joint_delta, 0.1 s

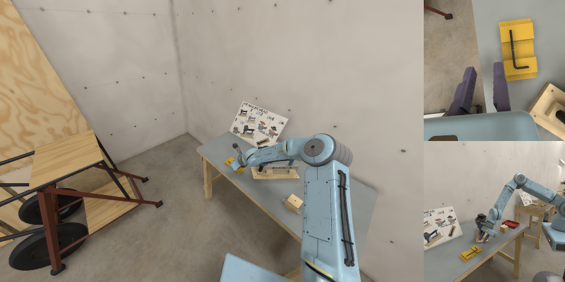R joints 3 57 36 97 60 -3 65, 643 290 921, 39 53 -75, 88 -45 14, 26. Torso joints 583. Camera 20 214 1582, 73 27 -63, 34 -94 0

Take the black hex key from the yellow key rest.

R496504493492499506498500
